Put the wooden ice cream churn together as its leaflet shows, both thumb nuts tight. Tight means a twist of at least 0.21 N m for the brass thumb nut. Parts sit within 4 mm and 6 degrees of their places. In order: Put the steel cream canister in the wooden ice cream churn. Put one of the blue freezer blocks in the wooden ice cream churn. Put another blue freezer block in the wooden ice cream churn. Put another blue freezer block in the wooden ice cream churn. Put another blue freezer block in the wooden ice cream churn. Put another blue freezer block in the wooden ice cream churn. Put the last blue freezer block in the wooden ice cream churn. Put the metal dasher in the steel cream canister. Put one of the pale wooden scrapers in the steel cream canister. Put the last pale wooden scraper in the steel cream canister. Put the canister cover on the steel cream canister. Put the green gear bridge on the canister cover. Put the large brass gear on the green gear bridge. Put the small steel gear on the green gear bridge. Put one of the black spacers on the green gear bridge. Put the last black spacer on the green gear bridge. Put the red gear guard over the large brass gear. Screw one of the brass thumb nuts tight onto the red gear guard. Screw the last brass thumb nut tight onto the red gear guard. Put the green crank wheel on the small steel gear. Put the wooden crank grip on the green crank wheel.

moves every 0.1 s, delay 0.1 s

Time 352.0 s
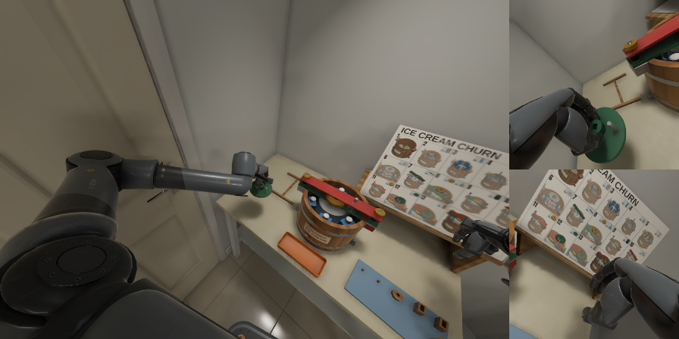C542 R644620305500600499572501569036t517520623i526573624m506573624r487541567e625535205 L509628376501600501457501410019t516471623i525434625m506437624r487458557e414562322

L536459489499520500500
L542470488500521500500
L546478487500522500500e527494515
L549487485500522500500e531496515
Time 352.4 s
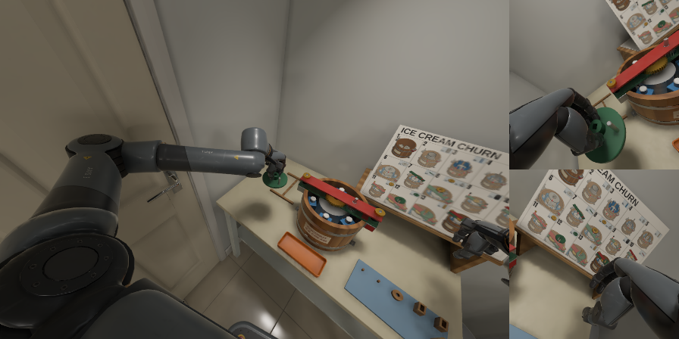C542 R644620305500600499572501569036t517520623i526573624m506573624r487541567e625535205 L528611371501600500428500431019t516471623i525434625m506437624r486458557e423557328

L550493484500522499500
L550497484499522499500
L550498485500522499500
L551498485500523499500
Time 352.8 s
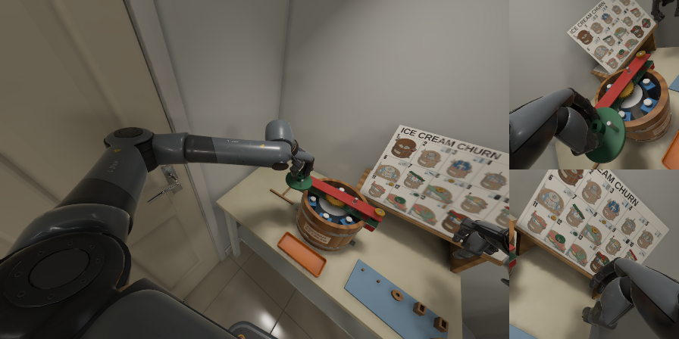C542 R644620305500600499572501569036t517520623i526573624m506573624r487541567e625535205 L548610365501600499411500455019t516471623i525434625m506437624r486458557e440558334

L550499484500522500500
L550498484500522499500
L550499484500522499500
L550499485501522499500
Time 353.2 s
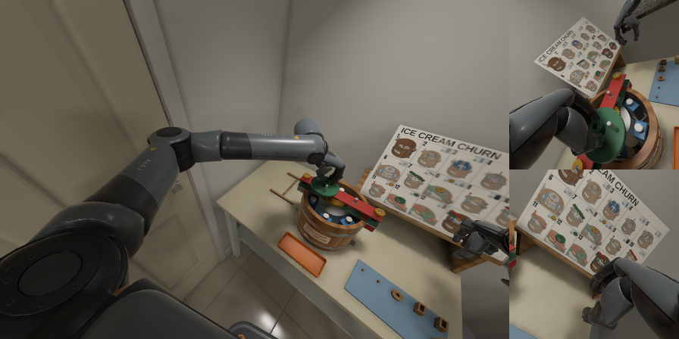C542 R644620305500600499572501569036t517520623i526573624m506573624r487541567e625535205 L570610358501600498401501489019t516471623i525434625m506437624r486458557e462560335

L548500485501521499500
L540502487500518499500
L530505490500515500500
L517507494501510499500
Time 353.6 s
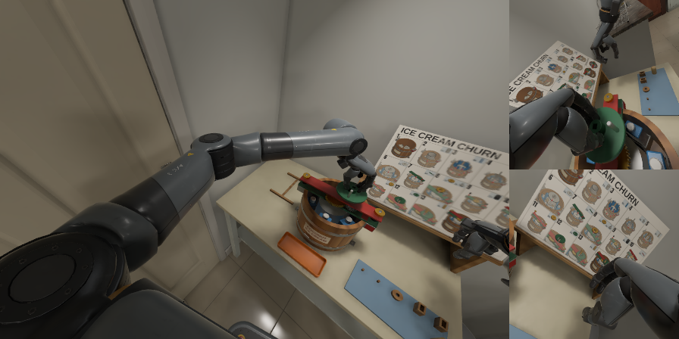C542 R644620305500600499572501569036t517520623i526573624m506573624r487541567e625535205 L590611352500600497402501519019t516471623i525434625m506437624r486458557e485561329

L506509498501504499500e510502495
L500506501e503500499
Le500499500
L499499500500500500500
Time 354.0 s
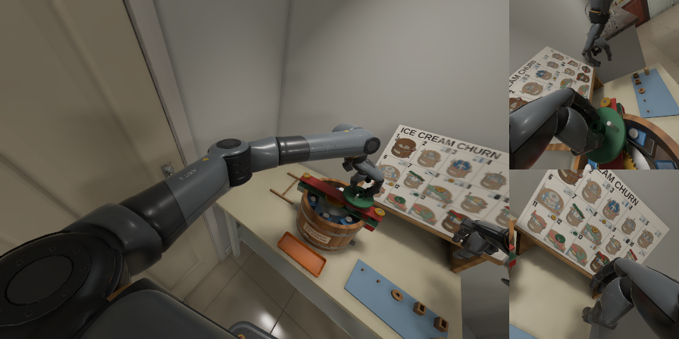C542 R644620305500600499572501569036t517520623i526573624m506573624r487541567e625535205 L593614351501600498403501525019t516471623i525434625m506437624r486458557e488562327

hold
L500499499
L500500499500501499500
L499500499
